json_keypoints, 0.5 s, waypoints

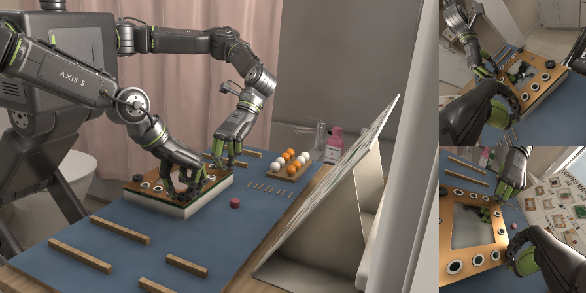R 493 -98 67, -1 0 -100, 65 76 -1, 17, tips 15 31 124, 24 63 125, 5 62 125, -10 43 56, -22 42 51. L 493 94 67, 1 0 -100, 19 98 0, 18, tips 16 -31 124, 24 -64 125, 6 -63 125, -10 -42 57, -22 -42 52. Base. Camera 894 -661 423, -46 82 -34, 87 50 3
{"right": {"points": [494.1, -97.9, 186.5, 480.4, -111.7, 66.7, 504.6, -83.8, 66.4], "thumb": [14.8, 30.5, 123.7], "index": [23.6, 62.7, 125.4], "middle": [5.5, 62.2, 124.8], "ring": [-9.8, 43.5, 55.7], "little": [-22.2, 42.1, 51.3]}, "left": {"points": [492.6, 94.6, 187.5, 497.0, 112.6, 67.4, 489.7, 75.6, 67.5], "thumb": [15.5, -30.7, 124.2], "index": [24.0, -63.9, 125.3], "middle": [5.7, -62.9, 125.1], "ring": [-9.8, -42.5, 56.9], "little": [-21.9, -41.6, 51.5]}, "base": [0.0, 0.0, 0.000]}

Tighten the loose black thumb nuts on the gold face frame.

{"right": {"points": [492.6, -96.9, 187.5, 480.9, -98.1, 67.5, 502.9, -95.5, 67.4], "thumb": [17.7, 43.0, 120.6], "index": [22.8, 54.7, 122.4], "middle": [5.4, 55.7, 122.3], "ring": [-9.9, 43.6, 55.5], "little": [-21.8, 42.0, 51.5]}, "left": {"points": [493.3, 92.8, 188.3, 503.1, 99.6, 68.4, 485.2, 86.2, 68.3], "thumb": [15.5, -45.0, 120.1], "index": [22.8, -57.0, 123.4], "middle": [5.7, -57.3, 122.6], "ring": [-9.8, -43.5, 55.8], "little": [-21.9, -41.7, 50.5]}}
